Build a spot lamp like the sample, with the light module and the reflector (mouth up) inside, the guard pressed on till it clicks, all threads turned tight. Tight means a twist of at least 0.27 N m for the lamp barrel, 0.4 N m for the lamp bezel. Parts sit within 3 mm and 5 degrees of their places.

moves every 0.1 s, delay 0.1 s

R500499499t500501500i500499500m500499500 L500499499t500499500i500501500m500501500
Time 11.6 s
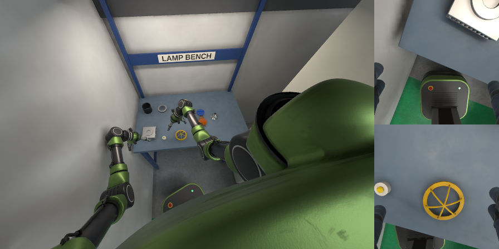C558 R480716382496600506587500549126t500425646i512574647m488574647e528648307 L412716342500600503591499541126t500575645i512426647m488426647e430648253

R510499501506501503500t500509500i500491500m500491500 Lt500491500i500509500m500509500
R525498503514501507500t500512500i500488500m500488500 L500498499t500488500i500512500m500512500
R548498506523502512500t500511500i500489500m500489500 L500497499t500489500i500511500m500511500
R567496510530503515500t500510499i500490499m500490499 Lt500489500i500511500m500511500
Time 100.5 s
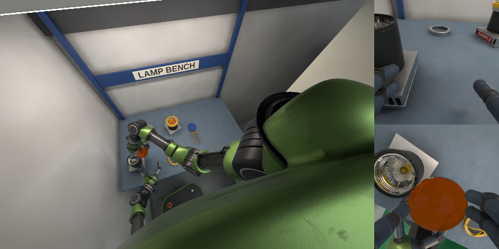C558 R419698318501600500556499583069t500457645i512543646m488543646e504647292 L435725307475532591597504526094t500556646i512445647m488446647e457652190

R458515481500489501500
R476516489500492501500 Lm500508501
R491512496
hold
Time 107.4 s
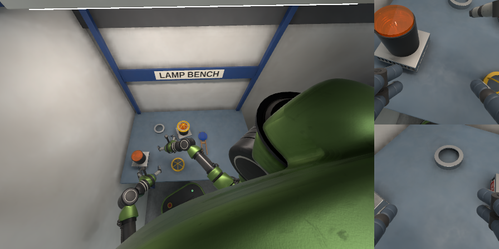C558 R461706341456570556578500562101t500440646i512559647m488559647e554654255 L442705295485574565597500522086t500552646i512449646m488449646e458645174

B511471550
B508479536
B503489519
hold
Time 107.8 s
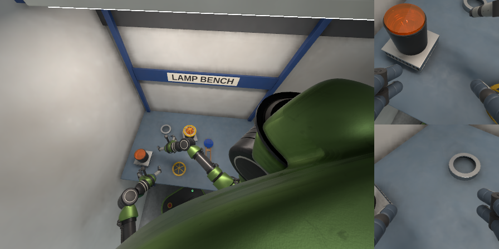C559 R461706341456570556578500562101t500440646i512559647m488559647e554654255 L441705295485574565597500522086t500552646i512449646m488449646e459645173

hold
hold
hold
hold
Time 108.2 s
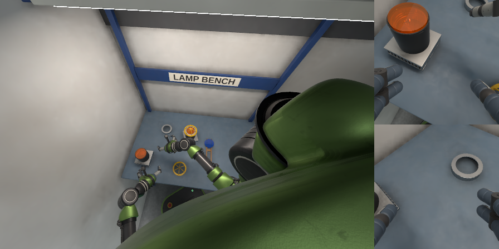C558 R462706342456570556578500562101t500440646i512559647m488559647e555654257 L442705296485574566597500523086t500552646i512449646m488449646e460645176

hold
hold
hold
hold
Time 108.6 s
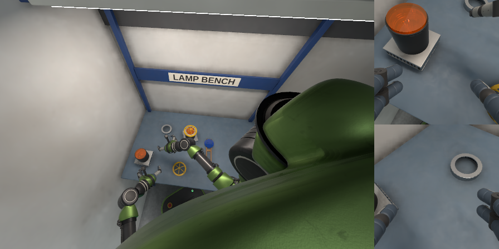C558 R462706342456570556578500562101t500440646i512559647m488559647e555654256 L442705295485574565597500523086t500552646i512449646m488449646e459645174

R498501509491507500500 L511500496500505500500
R496504522480515500500 L523500494499510500500
R491509544469526499500 L539501490499515500500
R488515561463534497500 L546501489499517500500
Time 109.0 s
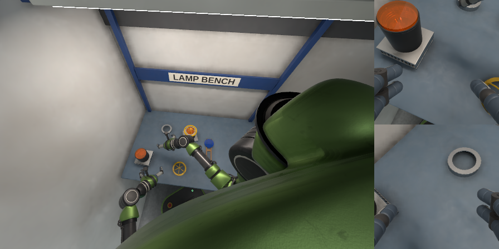C558 R461708348463580547587511549101t500440646i512559647m488559647e549656263 L448705294491574566599501513086t500552646i512449646m488449646e456645173

R485519573461540494500 L543501489499516499500
R486523575462542491500 L533500492500514499500
R486526571467542489500 L519500495
R489528561472539487500
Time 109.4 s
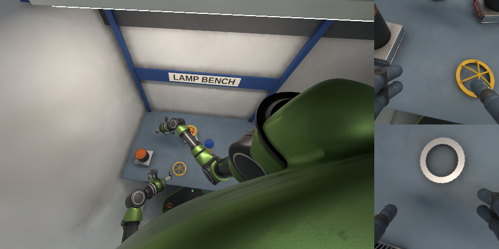C558 R457716373488598518599513496101t500440646i512559647m488559647e529654291 L462705290502575566600500497086t500552646i512449646m488449646e449644170

R492526542480532488500 L504500499500501500500
R496521524487522490500
R499514509494512494500
R500506502498505498500
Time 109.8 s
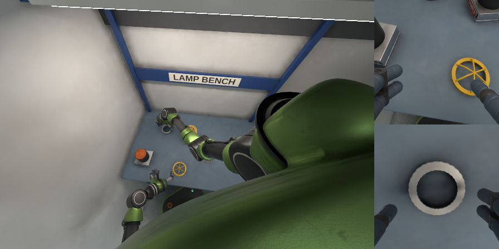C558 R455725384503600499594497465101t500440646i512559647m488559647e517645309 L463706290503575566600500496086t500552646i512449646m488449646e448644169

hold
hold
R500500499500500500500
hold
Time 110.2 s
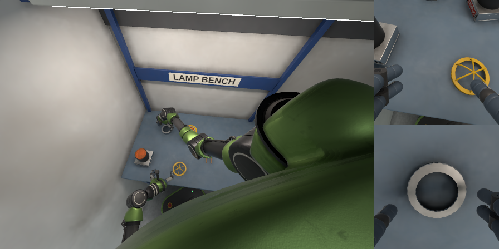C558 R455725384503600499593496464101t500440646i512559647m488559647e516645310 L462706290503575566600500496086t500552646i512449646m488449646e448644170

hold
R502504501500504500500
R503509503501509500500
R504516504501511500500
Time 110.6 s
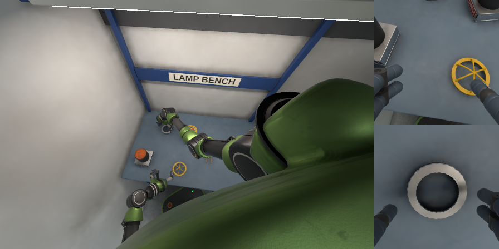C558 R455727385503600498591496460101t500440646i512559647m488559647e516644310 L462706290503575566600500496086t500552646i512449646m488449646e448644170

R503518503501510500500
R502517502
R501512500
R501507499
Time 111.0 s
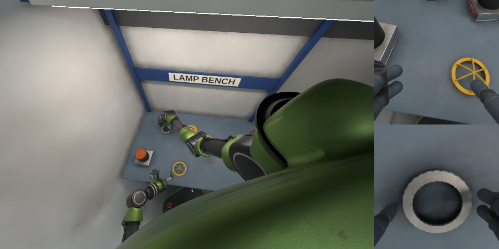C558 R456733386503600499588496452101t500440646i512559647m488559647e514643312 L462706290503575566600500496086t500552646i512449646m488449646e448644170

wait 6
R500499499
hold
hold
Rt500505500i500495500m500495500 L494504504507498500500
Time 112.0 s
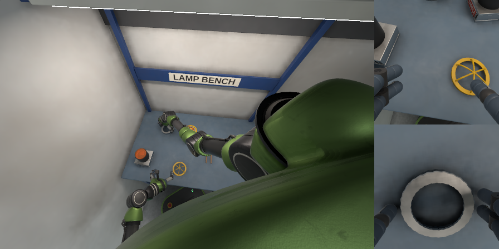C558 R456733385503600499588496452101t500440646i512559647m488559647e514643312 L462706290503575566600500496086t500552646i512449646m488449646e448644170

L486509510514496501500
Rt500505500i500495500m500495500 L475518519521494501500
R501499499500499500500t500505500i500495500m500495500 L468523526525493501500
Rt500505500i500495500m500495500 L463529531527493501500
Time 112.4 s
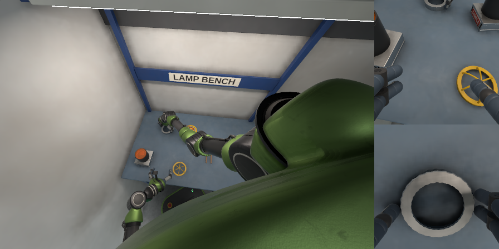C558 R456733386503600499588496452092t500445645i512554647m488554647e514643312 L457709295499563578600501500086t500552646i512449646m488449646e455645173

Rt500505500i500495500m500495500 L462531532526493501500
Rt500501500i500499500m500495500 L469529528521494501500
Rt500506500i500496500 L477525522514496501500
Rt500512500i500491500m500491500 L487519514507498501500
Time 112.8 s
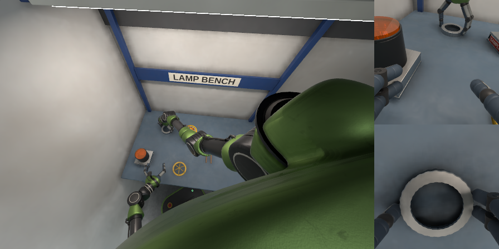C558 R456733385504600499588496453087t500447645i512552646m488551646e514643312 L445719306493538592600500508086t500552646i512449646m488449646e458651187

R500498498t500518499i500487500m500488500 L493513508
R501490498500501500500i500487500m500487500 L498508504
R500479497500498500500t500518499i500485500m500485500 L500506501
R496465491500484500500 L501505500
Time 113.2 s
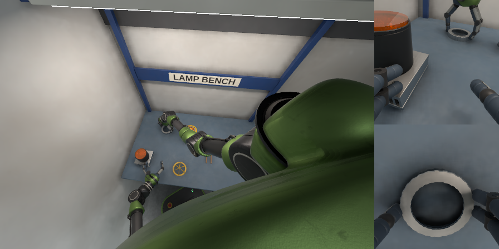C558 R456732385503600499588496452084t500450645i512551646m488551646e515644310 L442724309491534594600500509086t500552646i512449646m488449646e457653192

R490456481500468499500 L501505499
R482454467500454498500
R476456456499448498500 Lm500500501
R472460448499446498500 L500504499
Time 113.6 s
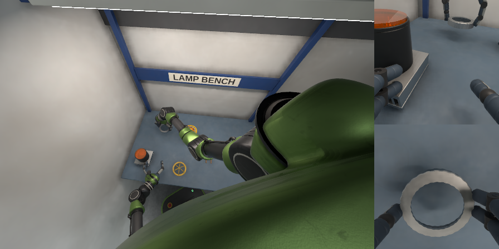C558 R452718378505600501599495488084t500450645i512551646m488550646e516646306 L441725310491534594600501509086t500552646i512449646m488449646e456653193

R470464443498447498500
R470467440498447498500
R469469438497447498500
R467472437497447499500
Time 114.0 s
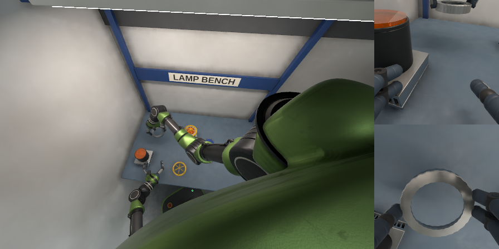C558 R442705359506600504586493550084t500450645i512551646m488550646e512646302 L441725310491533594600502509086t500552646i512449646m488449647e456653193

R466476437497447500500
R465482437497447501500
R464488439497447501500
R467497445498448502500
